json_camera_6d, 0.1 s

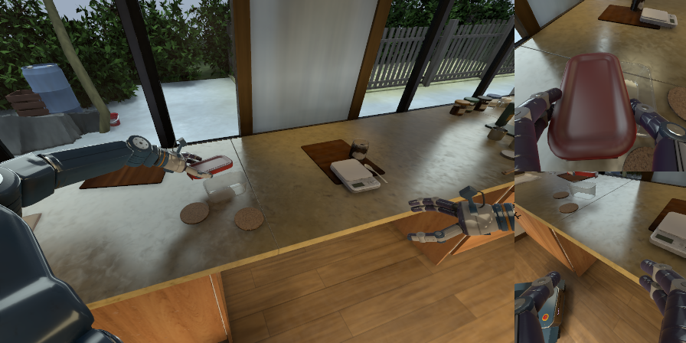R 425 131 572, -69 20 70, 53 -51 67, 105, tips 0 -62 145, 12 60 146, -12 60 146. L -200 -11 785, 65 21 73, 57 51 -64, 88, tips 0 45 147, 12 -58 146, -12 -63 145. Camera 568, -1 -80 -60
{"right": {"position": [0.425, 0.131, 0.572], "rotation": [-0.493, -0.834, -0.246, 0.531, -0.513, 0.674], "gripper": 0.105, "thumb": [0.000, -0.062, 0.145], "index": [0.012, 0.060, 0.146], "middle": [-0.012, 0.060, 0.146]}, "left": {"position": [-0.200, -0.011, 0.785], "rotation": [0.510, -0.833, -0.215, 0.567, 0.513, -0.644], "gripper": 0.088, "thumb": [0.000, 0.045, 0.147], "index": [0.012, -0.058, 0.146], "middle": [-0.012, -0.063, 0.145]}}

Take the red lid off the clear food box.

{"right": {"position": [0.425, 0.131, 0.573], "rotation": [-0.493, -0.834, -0.246, 0.532, -0.513, 0.673], "gripper": 0.105, "thumb": [0.000, -0.062, 0.145], "index": [0.012, 0.060, 0.146], "middle": [-0.012, 0.060, 0.146]}, "left": {"position": [-0.255, -0.024, 0.818], "rotation": [0.428, -0.902, -0.060, 0.756, 0.393, -0.523], "gripper": 0.073, "thumb": [0.000, 0.022, 0.144], "index": [0.012, -0.058, 0.146], "middle": [-0.012, -0.031, 0.147]}}
